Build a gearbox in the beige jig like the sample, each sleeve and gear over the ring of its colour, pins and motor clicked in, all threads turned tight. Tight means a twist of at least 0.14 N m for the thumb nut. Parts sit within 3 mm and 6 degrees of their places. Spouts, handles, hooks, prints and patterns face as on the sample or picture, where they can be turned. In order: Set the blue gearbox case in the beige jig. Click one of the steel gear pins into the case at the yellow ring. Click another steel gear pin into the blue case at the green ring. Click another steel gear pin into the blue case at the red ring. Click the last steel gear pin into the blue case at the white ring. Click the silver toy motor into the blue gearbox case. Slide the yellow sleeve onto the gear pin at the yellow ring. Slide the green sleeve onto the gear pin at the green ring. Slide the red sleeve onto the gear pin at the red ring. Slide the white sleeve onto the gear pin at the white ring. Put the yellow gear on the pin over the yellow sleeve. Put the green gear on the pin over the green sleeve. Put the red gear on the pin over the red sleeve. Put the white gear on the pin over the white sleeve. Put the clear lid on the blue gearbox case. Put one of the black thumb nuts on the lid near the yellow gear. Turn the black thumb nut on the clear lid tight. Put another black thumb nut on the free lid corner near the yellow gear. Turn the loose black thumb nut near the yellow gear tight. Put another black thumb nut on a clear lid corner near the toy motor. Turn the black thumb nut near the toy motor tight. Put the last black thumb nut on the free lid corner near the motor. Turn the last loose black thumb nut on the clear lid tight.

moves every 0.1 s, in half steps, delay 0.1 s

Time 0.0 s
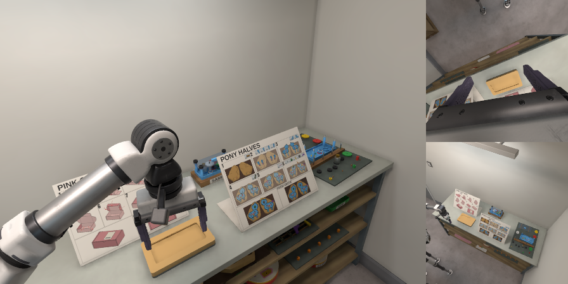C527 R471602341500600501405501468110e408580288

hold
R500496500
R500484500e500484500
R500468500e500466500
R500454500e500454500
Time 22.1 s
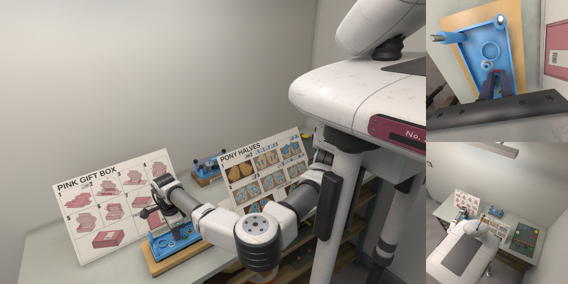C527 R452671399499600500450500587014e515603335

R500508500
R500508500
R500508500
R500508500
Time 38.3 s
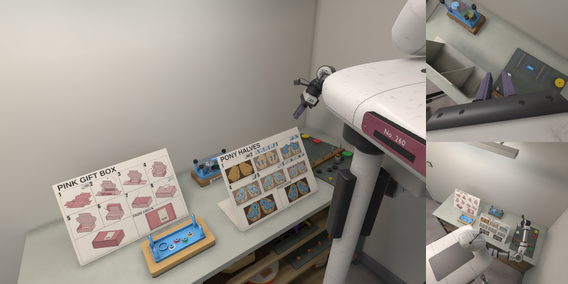C527 R597618521455589511523500597021e672596444

R623566528495498474500
R623564528496500476500
R621566529494500476500
R619568529494500476500
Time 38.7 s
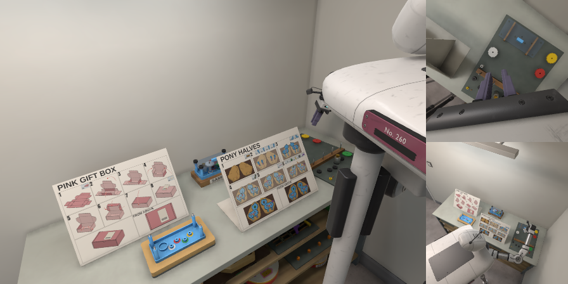C527 R622632527471595507522499598021e674597441

R618568528495498474500
R616570527495498474500
R611572526496500476500
R597574524497500477500
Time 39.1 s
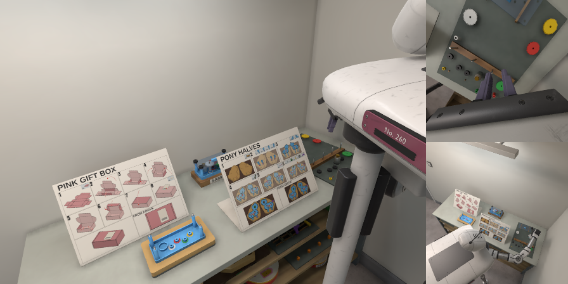C527 R647647532488599503521500598021e673598443

R573570519498498481500
R537556510
R512540503500500496500
R501520502
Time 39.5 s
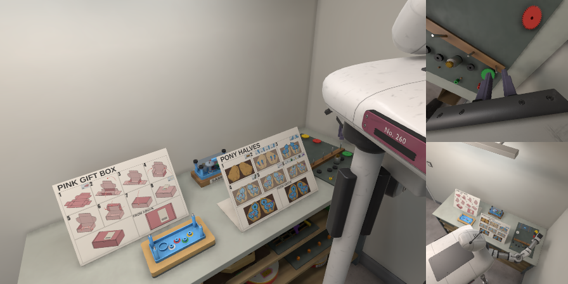C527 R660660535498600501520499598021e671602444

hold
R498500501
hold
hold
R501514497498500501500
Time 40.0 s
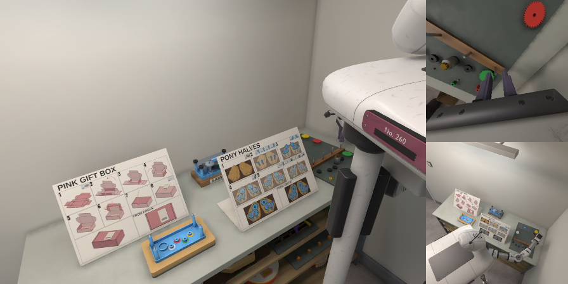C527 R660662535499600501520499598021e671603444

R503528492
R503540492497500499500
R504544494
R502538499
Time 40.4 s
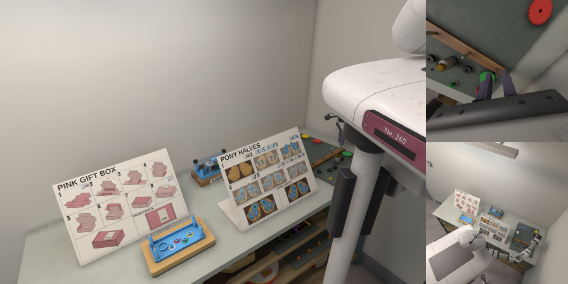C527 R660668534499600500520500598021e671606444

R502526499
R500512500
hold
hold
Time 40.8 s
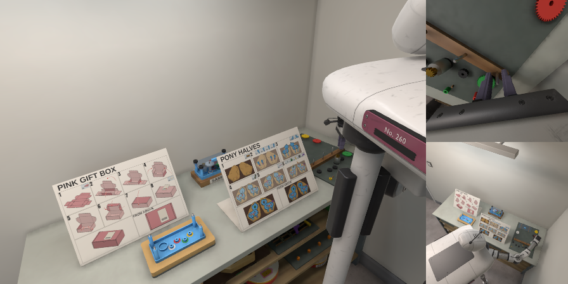C527 R661673533499600500520501598021e671608444

R500500500500500500479
hold
hold
hold
hold
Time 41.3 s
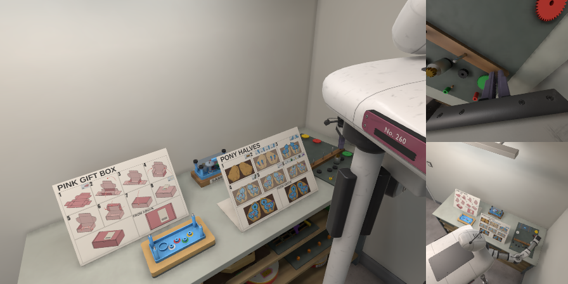C527 R661673533499600500520501598005e671608444

hold
R500490500
R500472500
R500450500
R500434500
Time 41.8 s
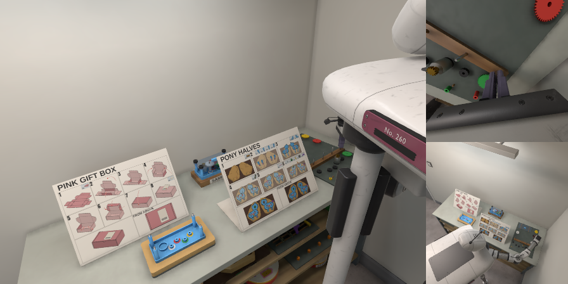C527 R661669534499600500520500598005e671605444

R502430499
R500440500
R500460500
R500482500
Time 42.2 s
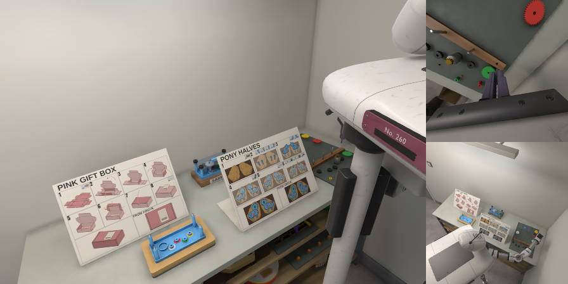C527 R661656534499600500520500598005e671599444

hold
hold
hold
R479488496500498500500
R455474491500496500500e501496497
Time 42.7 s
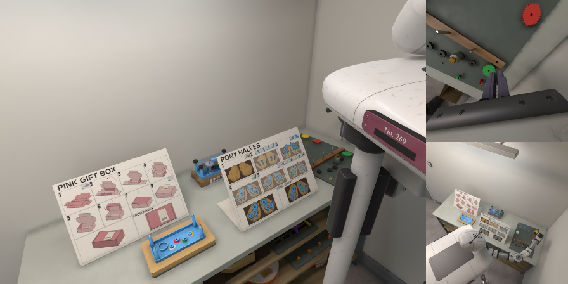C527 R661655533499600500520501598005e672598444

R421456484500492500500
R398448476500490500500
R383444470500490500500
R379448467498490501500
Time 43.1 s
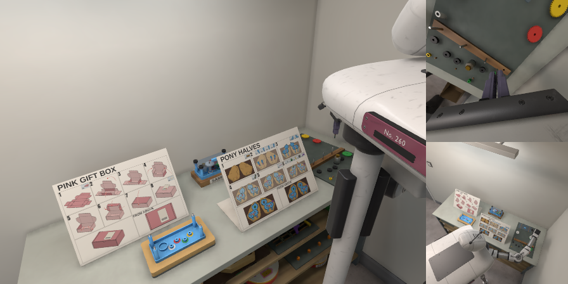C527 R643645530500600500515500599005e671594444

R376454464498488501500
R374460460501488502500
R373464457501490502500
R374466456498490501500
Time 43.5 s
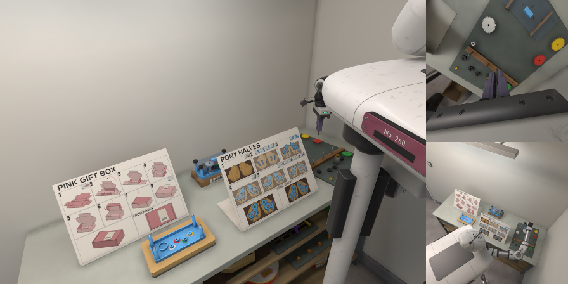C527 R617636522499600500507500600005e666589448

R374470454498488501500
R373476452500488500500
R374478450500490500500
R374482450501490502500
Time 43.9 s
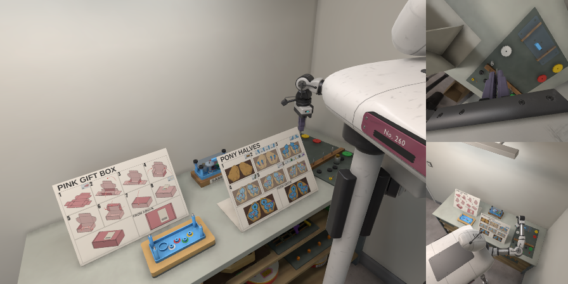C527 R591630512500600500499500600005e657585454

R373484448501488502500
R373486448498488501500
R374488445498490501500e423496538
R376492444500490500500
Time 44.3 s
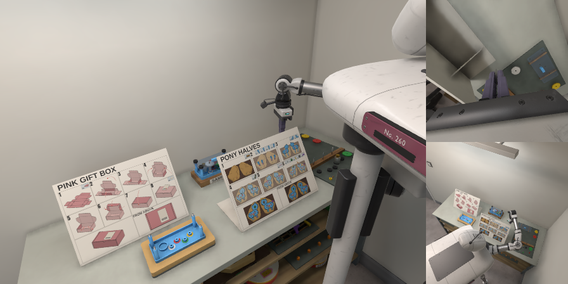C527 R565626501500600499491501600005e642582462

R375494442501488502500
R375496442501488502500
R376496440500490500500
R377498437500490500500
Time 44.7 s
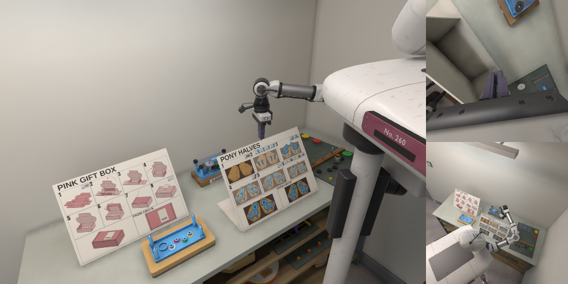C527 R539625489500600500483500599005e622580468

R378498435501488502500
R381500431501488502500
R384502428501488502500
R384504423500490500500
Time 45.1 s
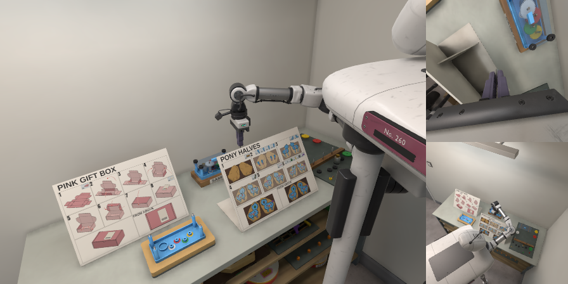C527 R514625475500600500475500597005e600579468

R389506419500490500500
R394510415501488502500
R400516408499488503500
R406520401499488503500
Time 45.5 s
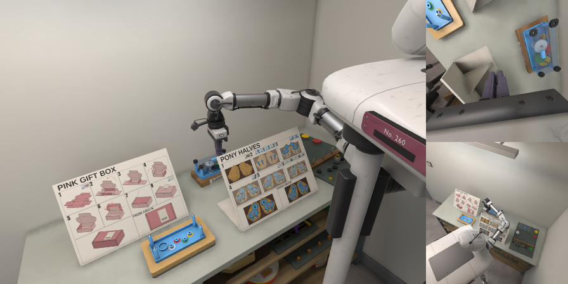C527 R491627458500600500467500594005e578579464

R418526394500490500500
R430530388500490500500
R442538384501488502500
R449544380499488503500
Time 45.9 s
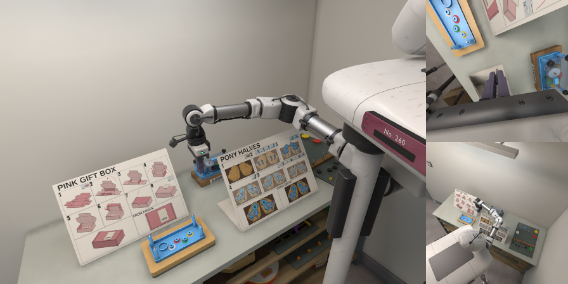C527 R474633436500600500460500592005e560581456

R455550380498490501500
R458558385500490500500
R466576410500490500500
R476594439500492500500
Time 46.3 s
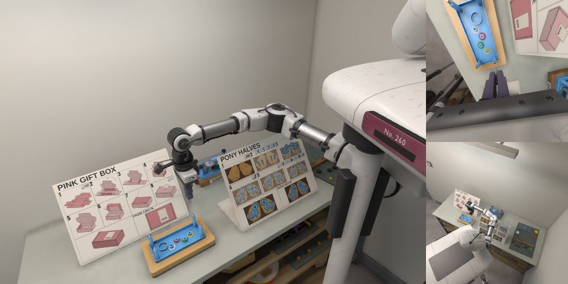C527 R465644411500600500453500588005e546587447

R489588470498496501500
R495568489
R500544500
R500528500e498522501
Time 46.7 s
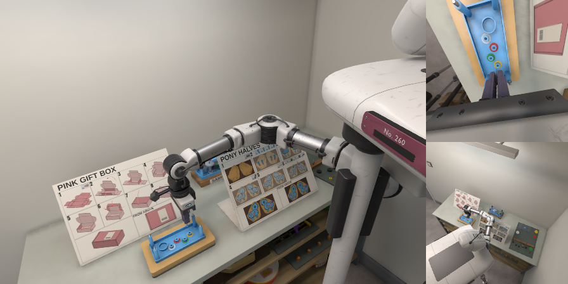C527 R463660406500600500451501587005e543595445

R500514500
R500506500
R500502500
hold
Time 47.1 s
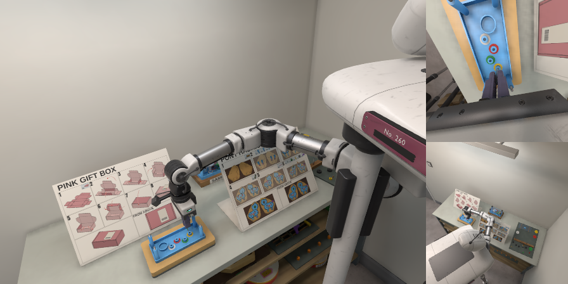C527 R463663406500600500451500587005e543597446

hold
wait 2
R503506503
R504510505
R504512505499500498500
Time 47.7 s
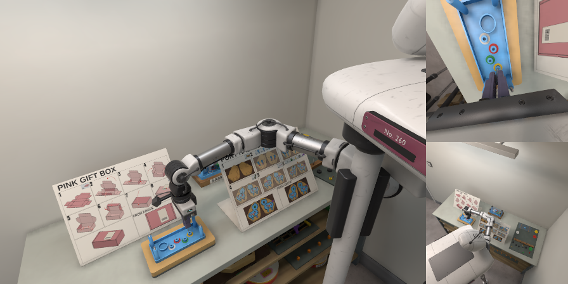C527 R463665406500600499451501587005e544597446

R502510506
R502506504
R501502502
hold
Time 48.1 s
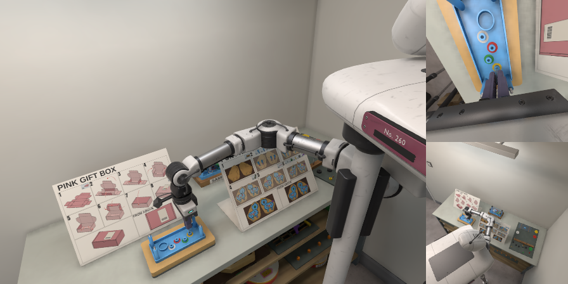C527 R463666407501600499451501587005e544598446

R501502502
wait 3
R500502500
R500506500
R500508500
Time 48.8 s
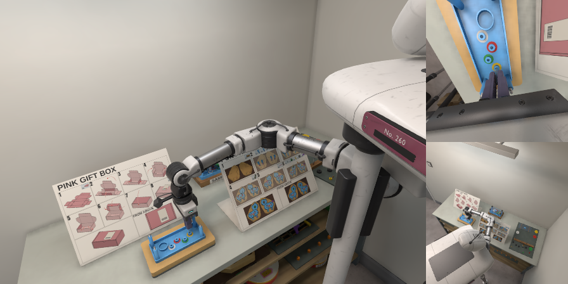C527 R464667407501600499451501587005e544598446

R500508500
R500510500
R501512502
R501514502
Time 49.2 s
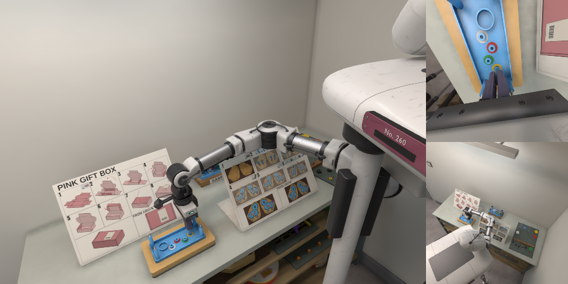C527 R464668407501600499451501587005e544599446

R500516500
R500514500
hold
hold
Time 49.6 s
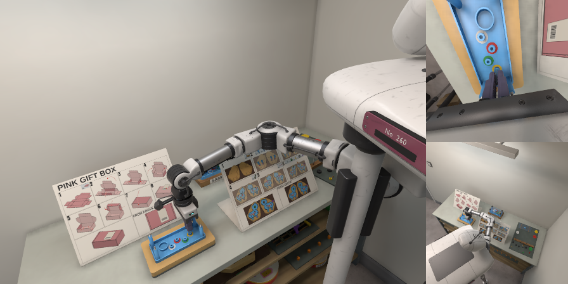C527 R464669407501600499451501587005e544599446

R501514502
R501518502
hold
R501516502499500498500
R501512502
R501508502
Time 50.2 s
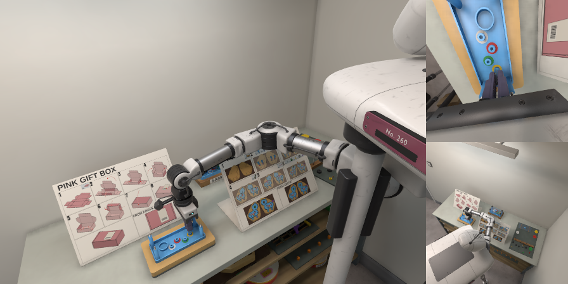C527 R463669407501600499451502587005e544600446

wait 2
R500502500
R500498500
R500496500
R500494500
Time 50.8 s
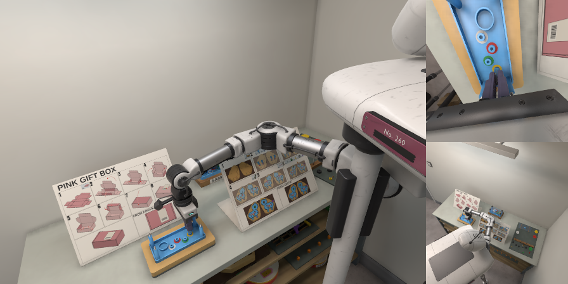C527 R463669407501600499451502587005e544599446

hold
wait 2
R500502500
R500506500500500500513
hold
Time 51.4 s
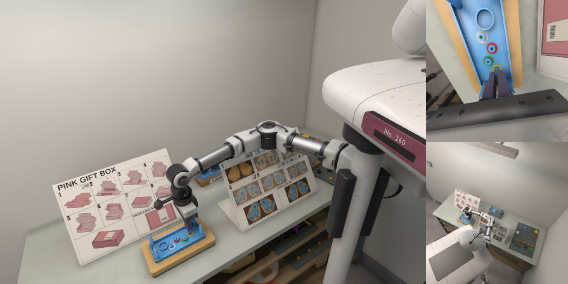C527 R463668407501600499451502587005e544599446

hold
hold
R502496499
R502476499
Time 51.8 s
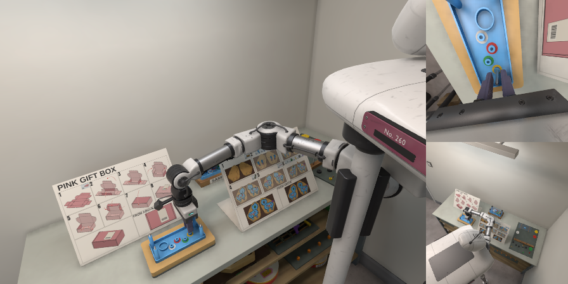C527 R463669407501600499451502587018e544599446

R500452504500500500504
R501424523
R504414550
R505430587
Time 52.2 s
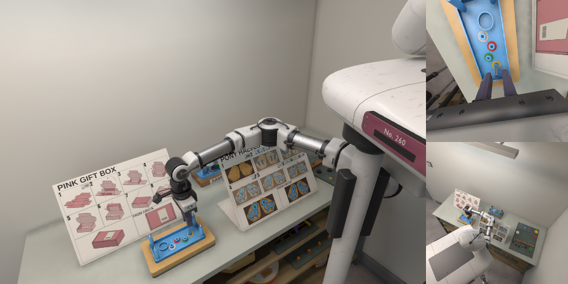C527 R464657410501600499450502587022e546592448

R506458617500498500500
R509478633
R512486634
R522492632502500499500
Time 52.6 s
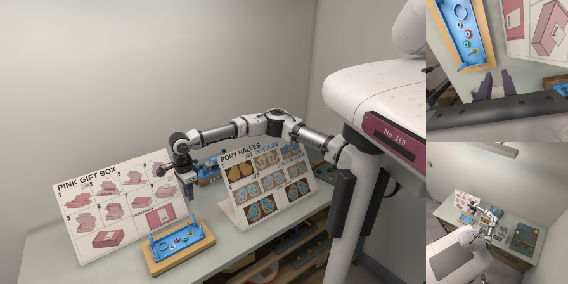C527 R465649434501600498450502586022e554590454

R536494630
R555498624
R571498615500498500500
R584500605
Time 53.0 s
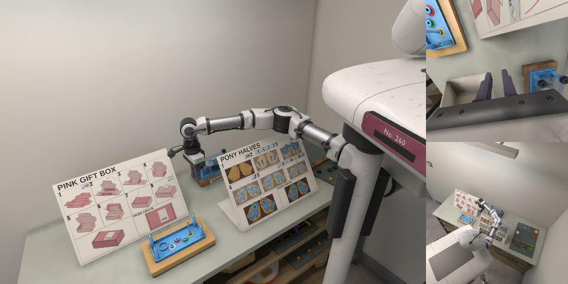C527 R474648460501600499450501586022e566590461

R594502599
R602504591
R606504585
R611504576502498499500
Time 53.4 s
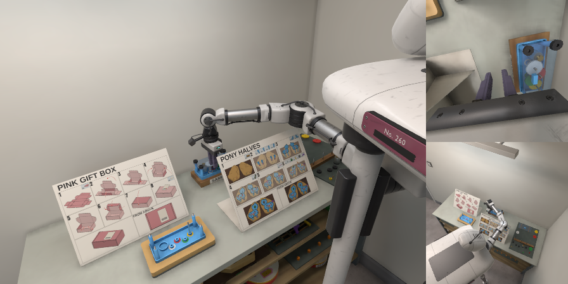C527 R494648481500600499449501586022e586590468

R614504573
R617504570e602508511
R618506567
R621506564
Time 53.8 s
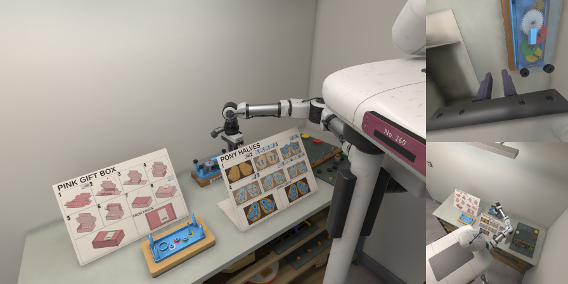C527 R518649496500600500448500585022e608591471

R622504561500498500500
R624504556
R623506554
R626506550
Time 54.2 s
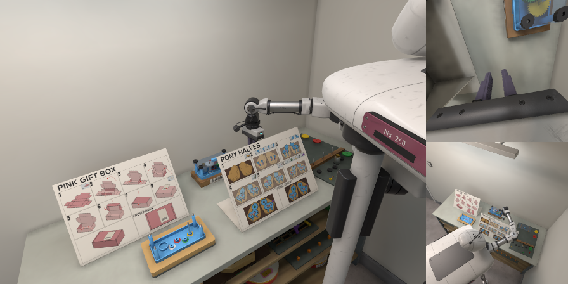C527 R544650508499600500447500585022e628591468

R627504548
R629504543
R630504540499498498500
R632504533
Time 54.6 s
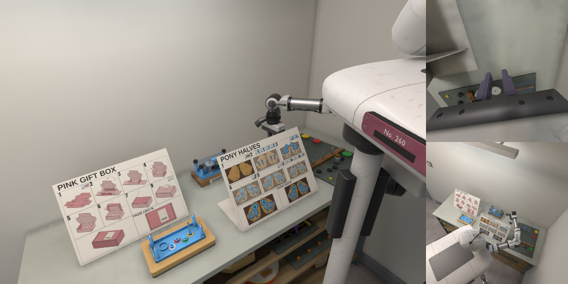C527 R570651517499600500447500585022e645592462

R632502528
R633502521500500500500
R634500514
R636500507500498500500
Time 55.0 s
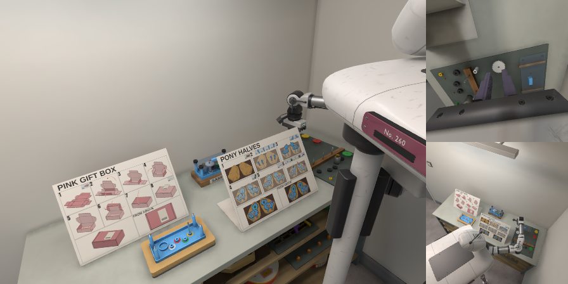C527 R598651523499600500446500584022e660592454

R636502503e563508449
R636506498e559514449
R634512497
R624524499
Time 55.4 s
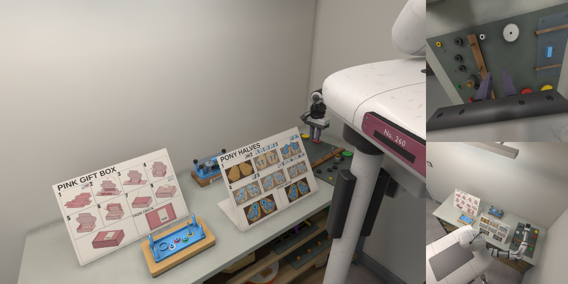C527 R627652523499600500446499584022e672594443

R605536501
R563542499
R526540500
R504526500500498500500
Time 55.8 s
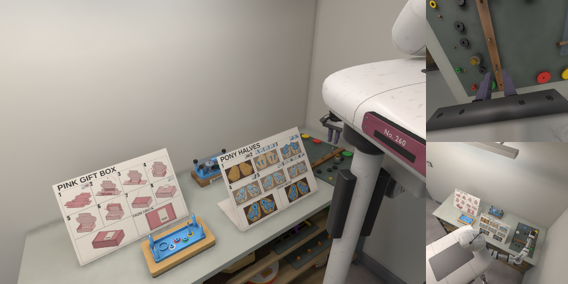C527 R644659523499600500446499584022e677598438

hold
hold
R498500501
hold
hold
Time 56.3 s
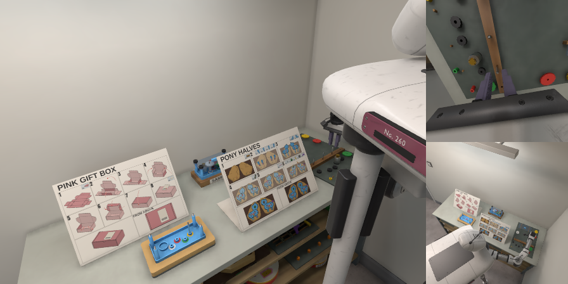C527 R645662523499600500445499584022e676599438

hold
R500514500
R501528502
R501542502
R501544502
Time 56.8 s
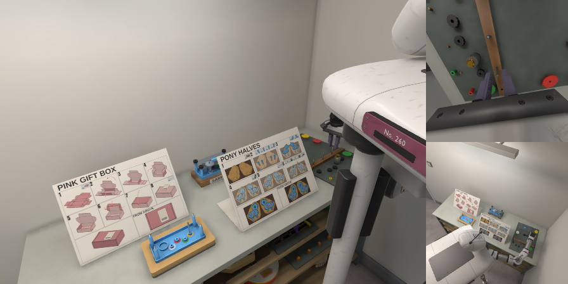C527 R645667523498600500445499584022e676601439

R501536502
R500524500
R500512500
hold
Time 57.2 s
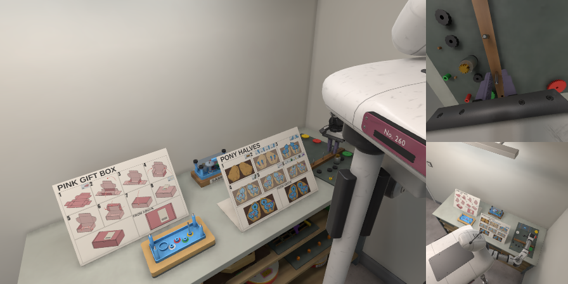C527 R645673523499600500445499584022e676604439

hold
R500500500499500498478
hold
hold
hold
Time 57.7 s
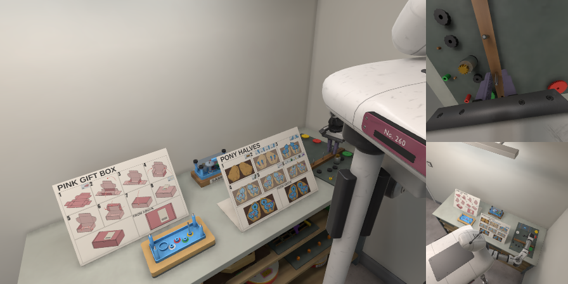C527 R645673524499600499445500584022e676604439

hold
hold
hold
hold
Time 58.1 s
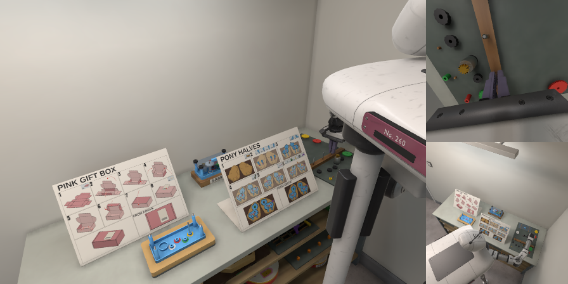C527 R645673523499600499445500584005e676604439

R500496500
R500482500
R500462500
R500442500
R500430500
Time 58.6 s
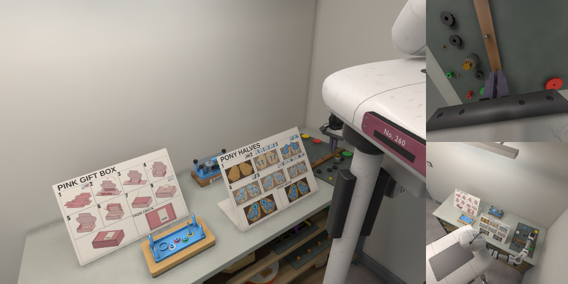C527 R645666524499600500445500584005e676600439

R502434499
R500448500
R500472500
hold
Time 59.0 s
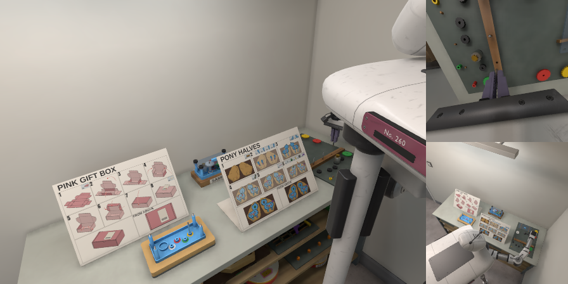C527 R645655523499600500445500584005e676595439

hold
R501500502
hold
R488494498
R467482494
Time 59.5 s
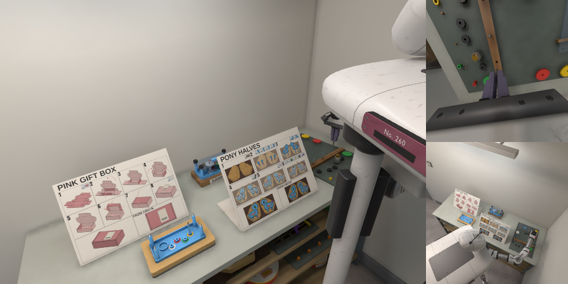C527 R644654523499600499445500584005e676595439

R436466488500502500500
R408452483
R388446476
R380446473
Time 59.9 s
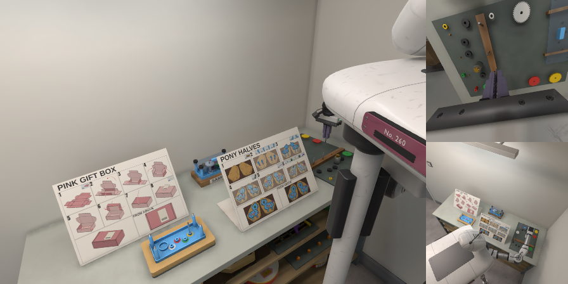C527 R627645520500600500446500584005e672589442

R376448470
R376450468500502500500
R373454467
R374456465
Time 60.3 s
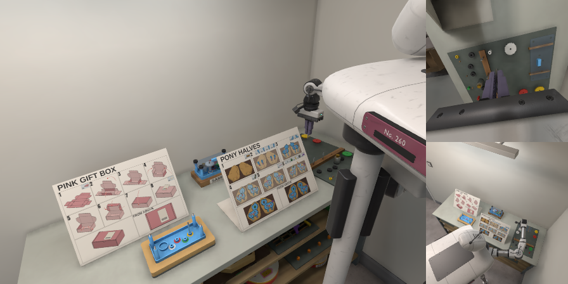C527 R601635514500600500446500584005e663583449

R373460463
R372464461501502502500
R371470457
R372474455500502500500
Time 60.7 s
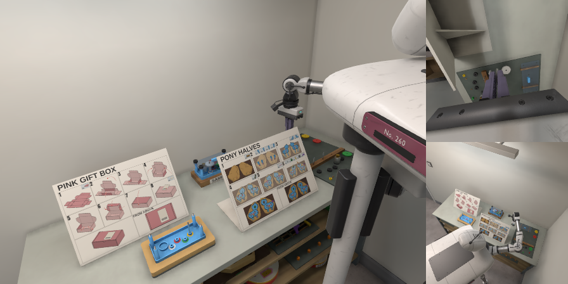C527 R574627506500600500447500585005e650577457

R371478453
R373482452
R374486450499502503500
R373490448
